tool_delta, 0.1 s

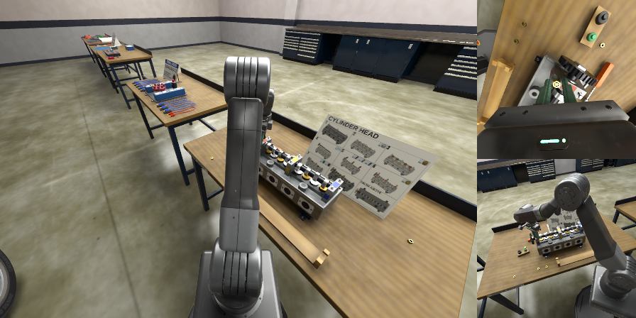R 116 505 723, 0 100 0, 25 0 97, 21. Base. Camera 703, 0 66 75, 100 0 0

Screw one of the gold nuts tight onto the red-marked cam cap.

R500500500500500446500
